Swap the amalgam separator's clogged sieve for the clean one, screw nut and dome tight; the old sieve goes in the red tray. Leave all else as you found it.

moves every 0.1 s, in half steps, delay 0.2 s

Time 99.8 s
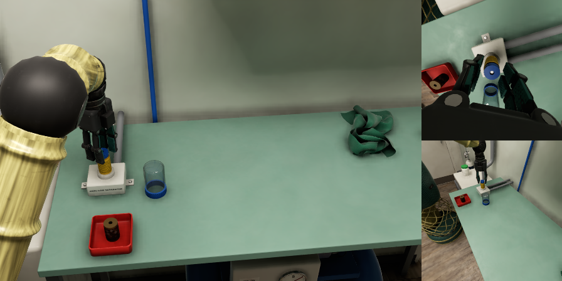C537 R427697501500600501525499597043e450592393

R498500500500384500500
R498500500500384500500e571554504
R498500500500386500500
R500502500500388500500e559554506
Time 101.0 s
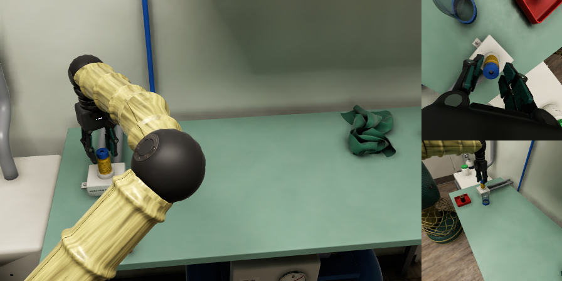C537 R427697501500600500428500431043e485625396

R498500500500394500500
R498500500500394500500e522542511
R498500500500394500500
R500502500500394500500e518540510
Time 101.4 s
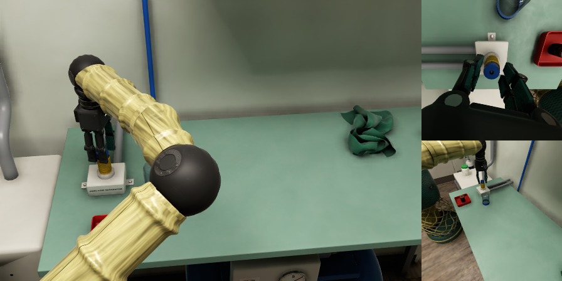C537 R428697501500600500501500400043e491634398

R500500500500394500500e516540510
R500500500500394500500e516540510
R500500500500394500500
R498502500500396498500e511532508
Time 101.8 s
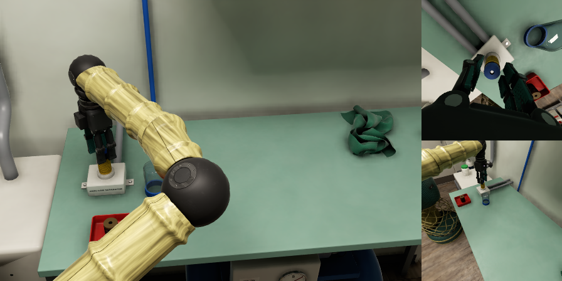C537 R428697501500600500566500425043e493641400

R498500498500398498500
R498500500500402500500e509530509
R500500500500410500460
R500502500500436500460e505522507
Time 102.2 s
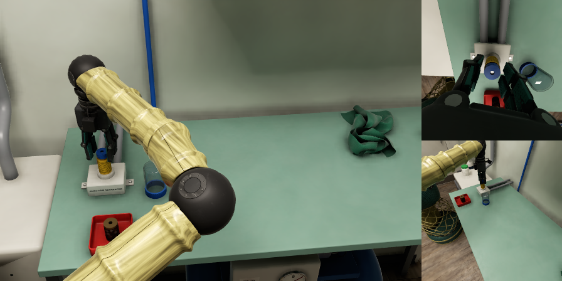C537 R428697501500600500600500495043e496647402

R498500500500472500460
R498500500500494500471
hold
hold
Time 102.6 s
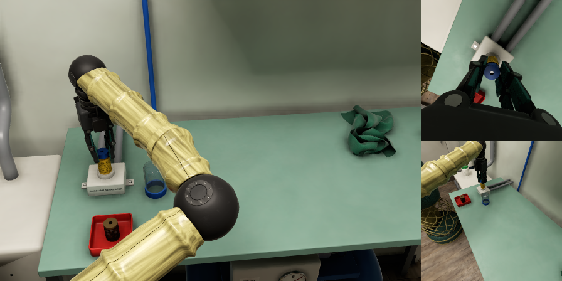C537 R428697501500600501591500541028e497652403

R498500500500538500500
R498500500500576500500e493478495
R498500500500592500500
R498500500500598500500e491472493
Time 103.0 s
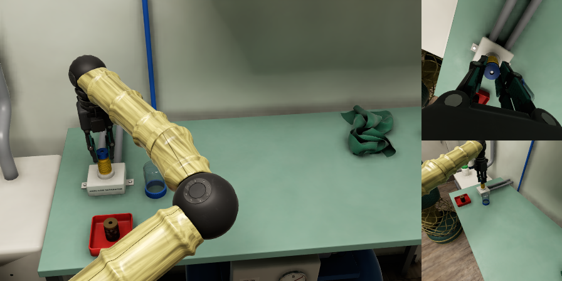C537 R428697501500600501597500523028e497651403

R498500500500602500500
R498500500500604500500e489470492
R498500500500606500500
R500500500500606500500e486466490
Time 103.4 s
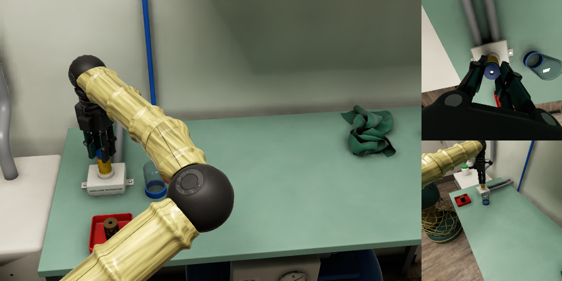C537 R428697501500600500586500450028e495644401

R498500500500606500500
R498500500500606500500e486464490
R498500500500606500500
R498500500500606500500e480462491
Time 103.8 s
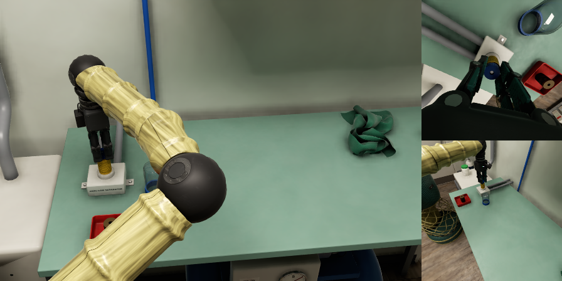C537 R428698501500600500523500403028e491636399

R498500500500606500500
R498500500500606500500e476460489
R498500500500606500500e476462489
R498500500500608500500e472458490
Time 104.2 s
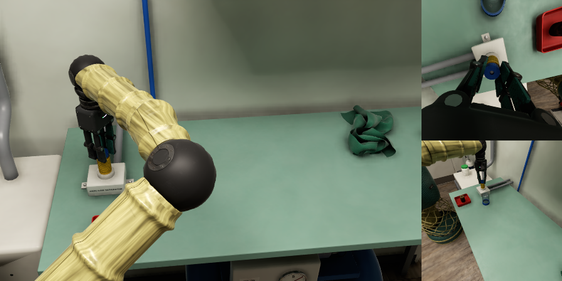C537 R428698501500600500445500416028e487628397

R498500500500610500500
R498500500500610500500e464452491
R498500498500610500500e462454491
R498498498500612500500e456452492
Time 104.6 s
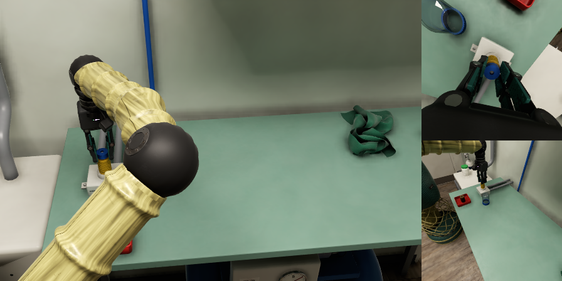C537 R428698501500600500401500484028e480618395

R498498498500612500500
R498498500500612500500e445448494
R498498500500614500500e441450494
R498498500500616500500e433448496
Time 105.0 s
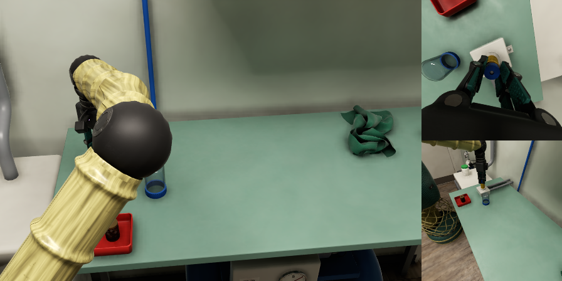C537 R428698501500600500423500564028e470607394

R498498500500616500500e427448498
R498498500500616500500e421450499
R498498500500618498500e413454502
R498498500500618498500
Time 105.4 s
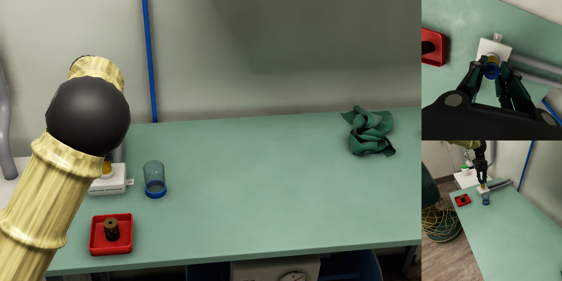C537 R428698501499600500512500599028e452593393

R498498500500616498500e402460508
R498498500500610498500
R498498500500598500500e413476511
R498498500500572500500
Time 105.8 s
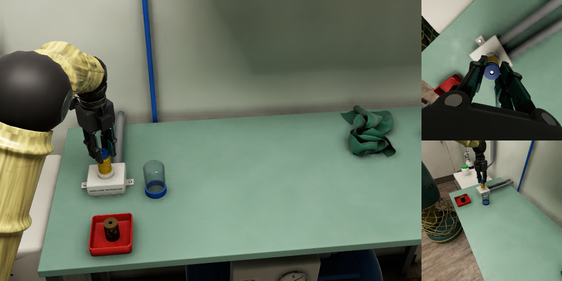C537 R428698501500600500578500562028e437587394

R498498500500534500500
hold
R498498500500500500500
hold
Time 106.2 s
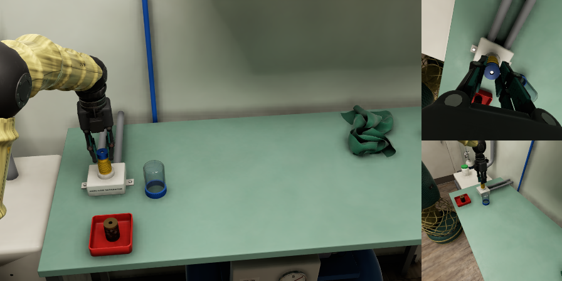C537 R428698501500600500597500523028e423583395

R498498500500500500515
hold
hold
hold
R500500500500482500500
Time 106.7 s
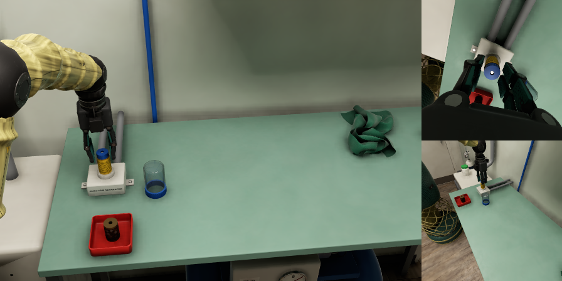C537 R427698501500600500597500523043e422583395

R500500500500448500500e550512495
R500500500500418500500e579520491
R502500500500396500500
R500500500500386500500e596536492
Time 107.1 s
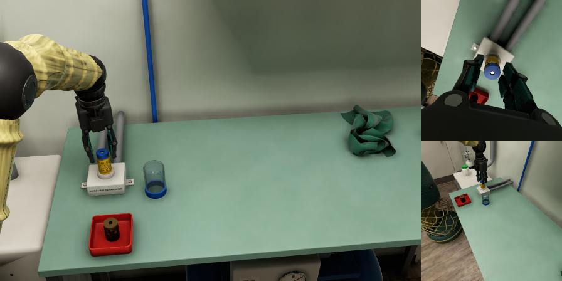C537 R427698501500600500591500540043e427584395

R498500500500384500500e598542496
R500502500500384500500e591546497
R500502500500384500500e585550500
R500500500500384500500
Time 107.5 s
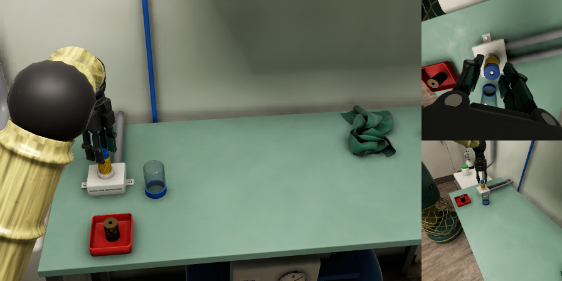C537 R427698501500600500531500595043e448591393

R500500500500384500500e571552504
R500500500498386500500e568556506
R500502500498388500500e560554508
R498502500500388500500e553552506
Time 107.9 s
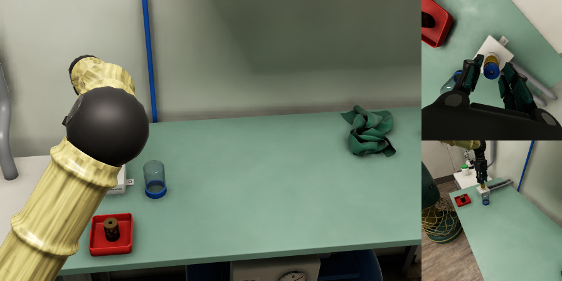C537 R427698501500600500437500577043e468605393

R498500498500388500500
R500500500500390500500e544550508
R498500500500390500500e542552510
R500502500500390500500
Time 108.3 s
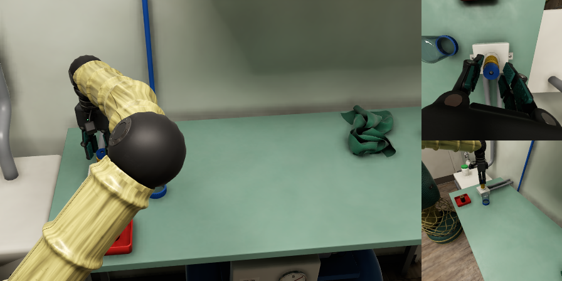C537 R428698501500600500401500513043e477613394

R498502500500392500500e532546510
R498500500500394500500
R500500500500394500500e528544510
R500500500500394500500
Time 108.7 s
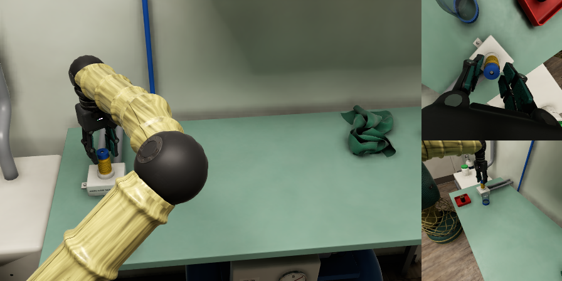C537 R427698501500600500431500428043e486626397

R500502500500394500500e522542511
R498500500500394500500e520544511
R498500500500394500500
R500500500500394498500e516536510
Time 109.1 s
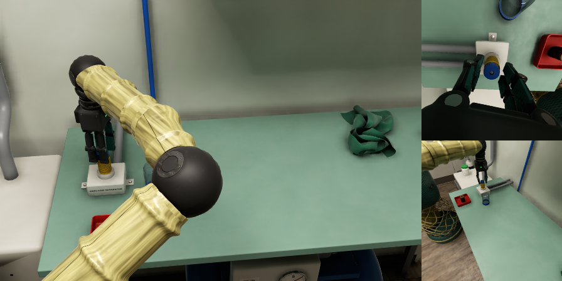C537 R428698501500600500495500400043e490633398

R500500498500394498500
R500502500500394500500e515538508
R498500500500394500500
R500500500500396500500e512536510
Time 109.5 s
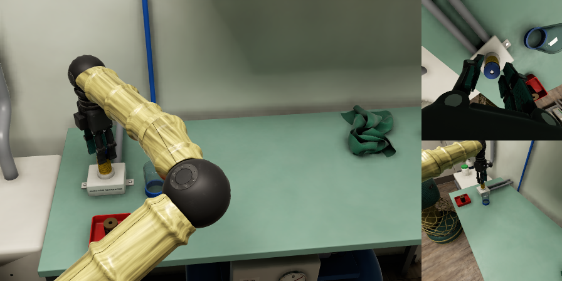C537 R428698501500600500576500435043e495643401

R498500500500398500500
R500502500498404500500e507530509
R498500500500412500460
R498500500500442500460
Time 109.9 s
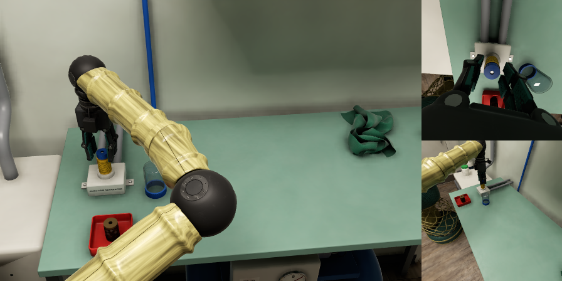C537 R428698501500600500600500508043e497650402

R500498500500478500462e503508504
hold
hold
hold
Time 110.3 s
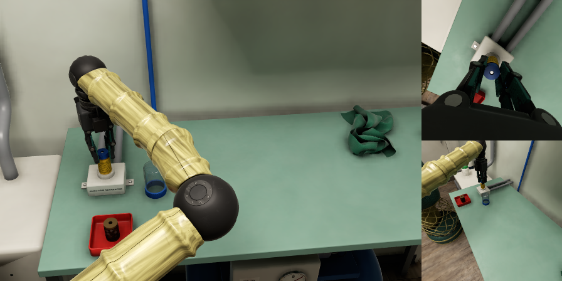C537 R428698501500600500591500542028e497652403

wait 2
R498500500500538500500
R498500500500576500500e493480495
R498500500500592500500
R498500500500598500500e491472493
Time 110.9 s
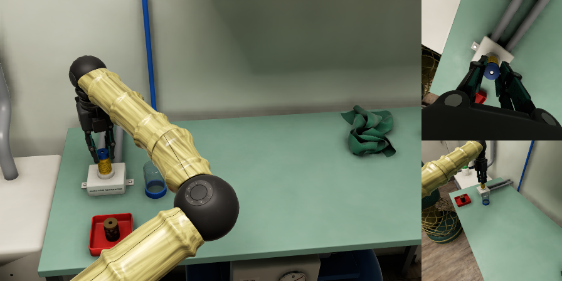C537 R428698501500600500597500522027e497650402

R498500500500602500500
R498500500500604500500e491470491
R498500500500606500500
R498500500500606500500e487466492
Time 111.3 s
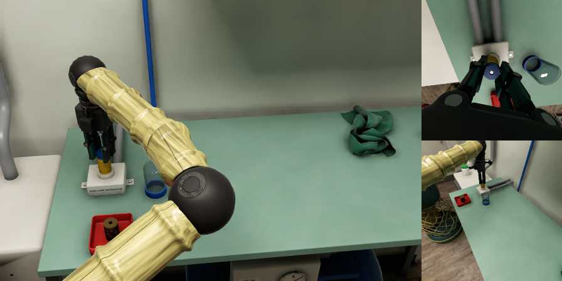C537 R428698501500600500591500459027e495645401

R498500500500606500500
R498500500500606500500e485466492
R498500500500606500500
R498500500500606500500e482462488
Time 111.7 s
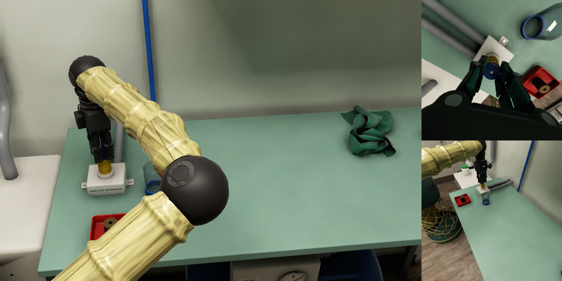C537 R428698501500600500533500406027e492637399

R498500500500606500500
R498500500500606500500e478462489
R498500500502606500500
R498500500502606500500e474458490
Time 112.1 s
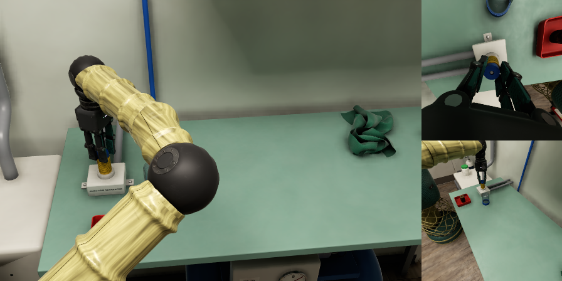C537 R428698501500600500445500416027e486627397

R498500500500606500500
R498500500500606500500e466454491
R498498500500608500500e464454491
R498498500500612500500e458452492
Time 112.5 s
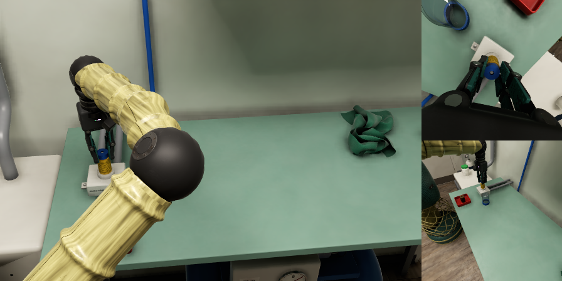C537 R428698501500600500402500482027e479617395

R498498498500612500500
R498498498500612500500e447450494
R498498500500614500500e445450494
R498498500500616500500e435448497
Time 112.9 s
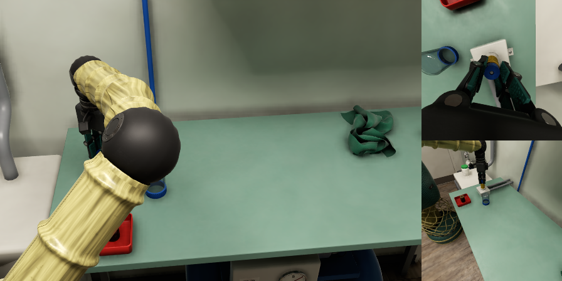C537 R428698501500600500415500553027e472608394

R498498500500616500500e429448498
R498498500500616498500e423450499
R498498500500616498500
R498498500500618500500e409454503
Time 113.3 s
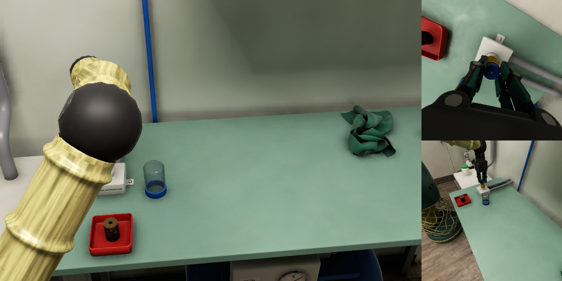C537 R428698501500600500498500600027e454595393

R498498500500616498500
R498498500500612498500e406466507
R498498500500602498500
R498498500500580500500
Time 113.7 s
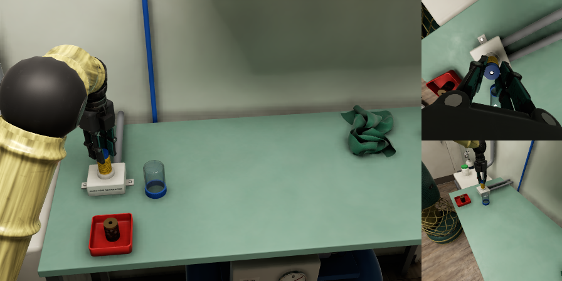C537 R428698501500600501576500565027e435586394

R498498500500544500500
hold
hold
R498498500500506500523
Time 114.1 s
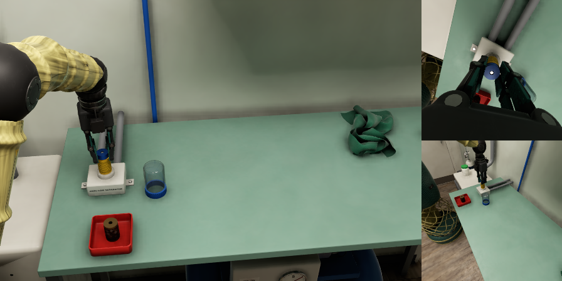C537 R428698501500600501596500527027e426584395

hold
hold
hold
R500498500
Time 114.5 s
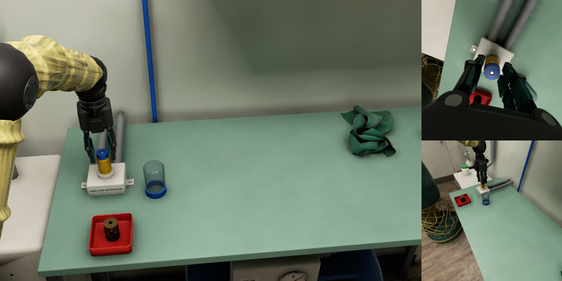C537 R427698501500600501597500525050e425584395

R500486500500482498500e492494497
R500470500500456498500e503494490
R500454498500430500500e539500476
R506444497498412500505e572510469
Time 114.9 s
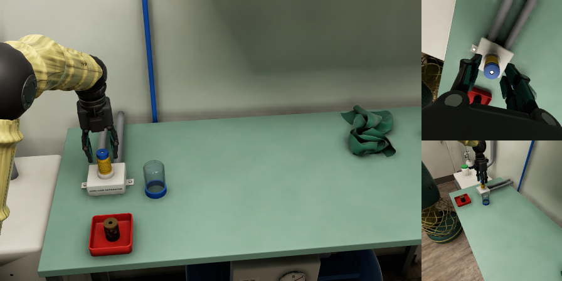C537 R428696501501600500594499534050e425583394

R522452497498404500500e589520473
R534470495500402500509e598528476
R547490491500402500500e604538479
R561502487498402500508e606546479
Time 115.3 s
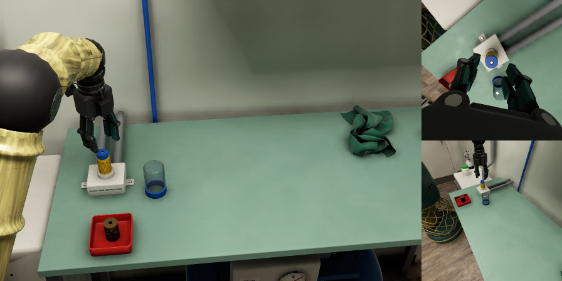C537 R429686500501600500560500580055e437585389

R567508486498402500500e602552479
R565510489500402500507e596554478
R565510487500402500500e590554479
R564510485498404500505e582556480
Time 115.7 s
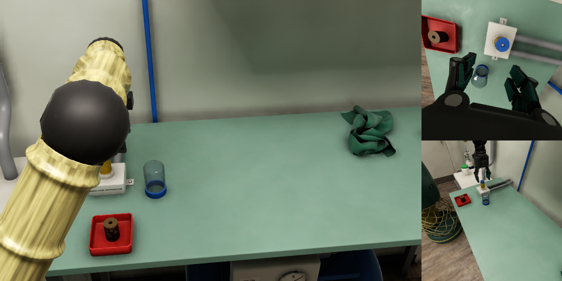C537 R444686498500600500480500598074e465597383

R561514487500404500500e574558481
R553520490500402500500e568560484
R537532493500402498500e560558493
R520546495500404498500e551556501
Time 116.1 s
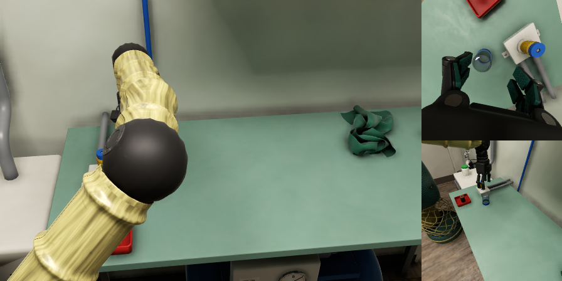C537 R458688495500600501419499558083e483610378

R508548499500420500500e537546505
R502538500500442500503e525534506
R498522500500468500500
R498506500500490500500
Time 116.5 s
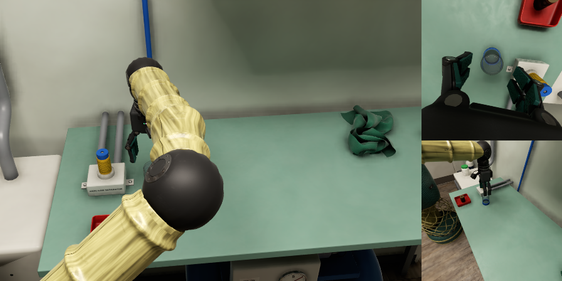C537 R462696494500600500400500502083e490619379

hold
hold
R498500500500500500500
hold
